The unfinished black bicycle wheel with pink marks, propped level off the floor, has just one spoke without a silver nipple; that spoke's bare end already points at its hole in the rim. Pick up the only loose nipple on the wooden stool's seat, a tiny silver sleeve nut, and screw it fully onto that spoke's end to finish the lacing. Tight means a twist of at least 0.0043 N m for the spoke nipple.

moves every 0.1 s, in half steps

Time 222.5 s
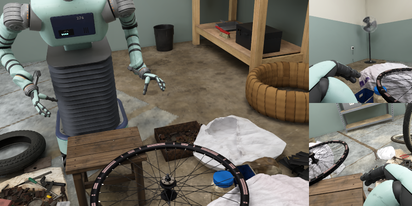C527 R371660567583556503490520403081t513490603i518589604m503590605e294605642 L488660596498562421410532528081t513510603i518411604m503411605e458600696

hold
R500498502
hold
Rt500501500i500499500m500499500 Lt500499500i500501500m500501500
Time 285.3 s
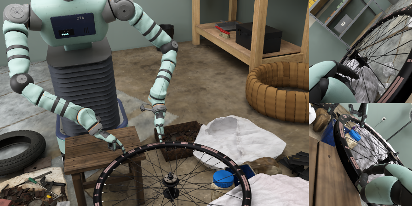C527 R442701528511599495588488453000t528565579i524590602m505534554e355618545 L494693541503596473490528596060t513510603i513411604m505463567e511619634

Ri497486503 Lm500500496
hold
hold
Ri497487503
hold
hold
Ri498488503
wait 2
Ri498489503
hold
Ri498490503
hold
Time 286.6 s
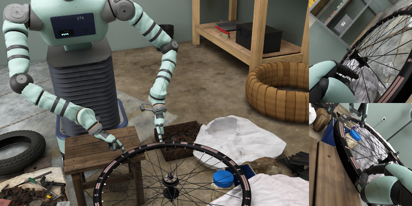C527 R442701528510599495588489453000t528565579i524591602m505534554e355618545 L494693541503596473490528596061t513510603i513411604m505463563e511619634

Ri498490503
Ri498491503
hold
hold
hold
Ri498491503
hold
Ri498492502
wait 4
Ri498492502
Ri498493502
L496498500500506500500t500490502i500511502
R496508500 L494496497502514500500
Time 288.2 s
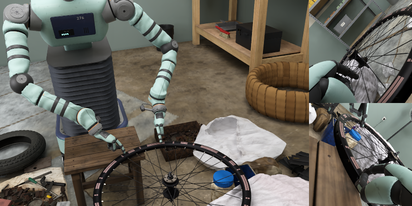C527 R442701529510599495588489453000t528565579i524592602m505534554e355618545 L494693541503596473490528596060t513510603i513411604m505463563e512618634

R498506500 L491496495506522497500t500491501e534470460
Ri498493503 L491496493506526497500t500495500i500506500e538460447
L491496493506530497500t500497500i500505500e534460446
L489496493508530497500t500496500i500505500e528462446
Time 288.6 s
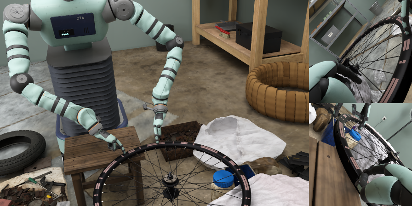C527 R442700528510599495588489453000t528565579i523591603m505534554e356618545 L492693539500597476511524596043t513499605i513424605m505463563e519611625

R494508501i499494502 L487496493508530499500t500495500i500505500e522464445
L489496493508530499500i500505500e518464446
Ri499494502 L491496493508530497500t500496500i500505500e514468446
R496508500i499495502 L489496493508530497500t500497500i500505500e508470447
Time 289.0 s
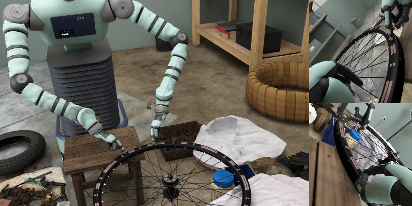C527 R442701528510599495588489453000t528565579i524591603m505534554e355618544 L489693538497598482533518593035t513495605i513430605m505463563e523603614

L489496493508530497500t500497500i500505500e504474447
Ri499495501 L489496493508530499500t500497500i500505500
Ri499494501 L489498493508528499500t500496500i500505500
L489496491508530497500t500496500i499505500
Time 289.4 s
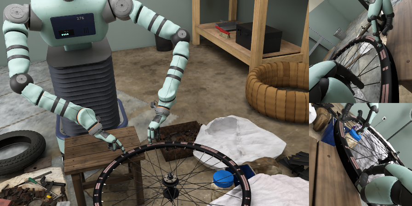C527 R442701528510599495588489453000t528565579i524592602m505534554e355618544 L487693536495599488553513584029t513491605i513436605m505463563e524598605

Ri499495501 L489496493508530497500t500496500i500505500e491490461
L487496493508530497500t500496500i500505500e488500469
Ri499495502 L487498493508530497500t500496500i500505500
Ri499494502 L487500493508530497500t500495500i500505500
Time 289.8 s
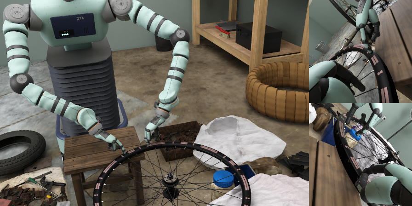C527 R442701528510599495588489453000t528565579i524592602m505534554e355618544 L484693535495600495571507570021t513486605i513442605m505463563e522597598

L489502493508528497500t500495500i500505500
L487502491508528497500t500495500i500506500
L487504491506530497500t500495500i500506500
L487508493506530497500t499495500i500506500
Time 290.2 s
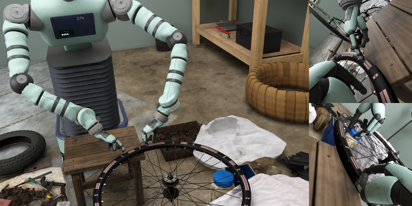C527 R442701528510599495588489453000t528565579i524592602m505534554e355618544 L482694533496600501585502552013t513481605i513448606m505463563e518598592

L489510493506526499500t500495500i501506500
Ri499494503 L491516495506518499500t500495500i501506500
L496514498504510498500t500495500i501506500e475526493
Ri499495502 L498506500t500494500i501505499e488516499
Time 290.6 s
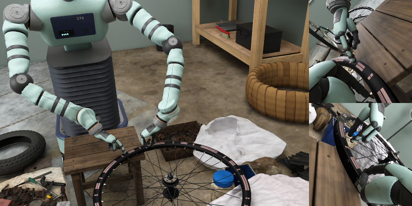C527 R442701528510599495588489453000t528565579i524592602m505534554e355618544 L480698532498600505592500539004t513475605i514455606m505463563e513603588

Lt500494500e494506499
Ri499496501 Lt500494500i500501500
Lt500494500
Lt500494500
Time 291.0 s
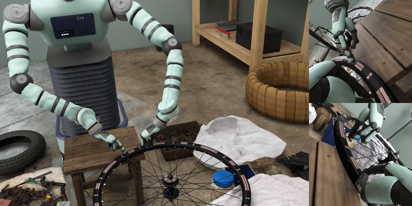C527 R442701528510599495588489453000t528565579i524592602m505534554e355618544 L480698532498600505592500539000t513469605i514458605m505463563e513603588

Li500501500
Lt501494498i501506498m500500499
Lt500496498i500505498m500500497
L498496502i500504499
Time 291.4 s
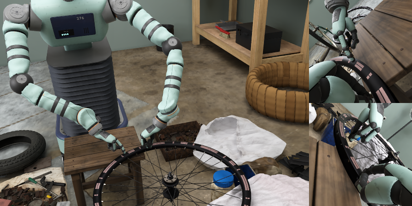C527 R442701528510599495588489453000t528565579i524592602m505534554e355618544 L480698532498600505592500539000t513467605i514459605m505463562e513603588

Lt500496499i500502500
Ri499496502
Lt501493498i501504499
Lt500496499i500501500m500500499
Ri500496501 Li500502499m500500499
Ri500497501 Lt501495498i501503499
L498500500t501495498i501503499
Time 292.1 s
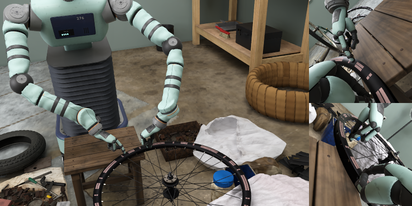C527 R442701528510599495588489453000t528565579i524592602m505534554e355618544 L480698533498600505592500539000t512468605i514459605m505463559e513603588

Ri499496502 L494506497t500497499i500499500m500500501
L491508493i500500499
L491508495
L496506496i500499500m500500501
